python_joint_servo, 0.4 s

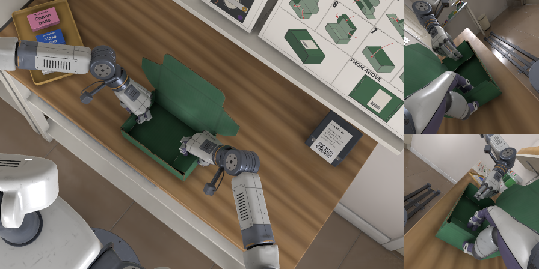R joints 50 47 -67 98 99 -54 -54, 483 -110 919, 1 15 -99, 4 99 15, 31, tips 15 23 124, 23 69 125, 7 69 125, -10 41 60, -21 41 54. L joints 60 45 -81 99 95 -51 -47, 483 101 906, 1 -3 -100, -3 100 -3, 4, tips 15 -36 123, 22 -55 123, 6 -56 123, -10 -44 55, -22 -42 51. Torso joints 776. Base. Camera 64 -320 2385, 31 15 -94, 60 -80 7
right.servo_j([0.872, 0.824, -1.163, 1.717, 1.722, -0.950, -0.945])
right.gripper.move(0.031)
right.move_thumb(0.015, 0.023, 0.124)
right.move_index(0.023, 0.069, 0.125)
right.move_middle(0.007, 0.069, 0.125)
right.move_ring(-0.010, 0.041, 0.060)
right.move_little(-0.021, 0.041, 0.054)
left.servo_j([1.048, 0.793, -1.405, 1.721, 1.657, -0.888, -0.824])
left.gripper.move(0.004)
left.move_thumb(0.015, -0.036, 0.123)
left.move_index(0.022, -0.055, 0.123)
left.move_middle(0.006, -0.056, 0.123)
left.move_ring(-0.010, -0.044, 0.055)
left.move_little(-0.022, -0.042, 0.051)
torso.move(0.776)
base.move(0.000, 0.000, 0.000)

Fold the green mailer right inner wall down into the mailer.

right.servo_j([0.775, 0.841, -1.076, 1.671, 1.895, -0.919, -1.139])
right.gripper.move(0.005)
right.move_thumb(0.017, 0.044, 0.119)
right.move_index(0.023, 0.060, 0.122)
right.move_middle(0.006, 0.060, 0.122)
right.move_ring(-0.011, 0.042, 0.059)
right.move_little(-0.021, 0.041, 0.053)
left.servo_j([1.033, 0.786, -1.410, 1.700, 1.670, -0.886, -0.837])
left.gripper.move(0.000)
left.move_thumb(0.018, -0.057, 0.115)
left.move_index(0.022, -0.051, 0.121)
left.move_middle(0.005, -0.051, 0.120)
left.move_ring(-0.010, -0.043, 0.056)
left.move_little(-0.021, -0.042, 0.051)
